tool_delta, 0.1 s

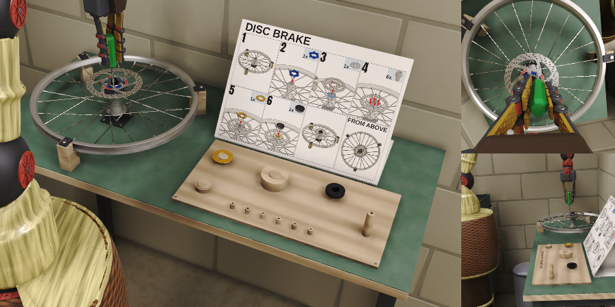R -252 774 1309, 1 100 1, -58 1 -82, 21. Base. Camera 969, 3 63 78, 100 -4 0

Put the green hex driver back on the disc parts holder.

R500500500499499500491 B500500500
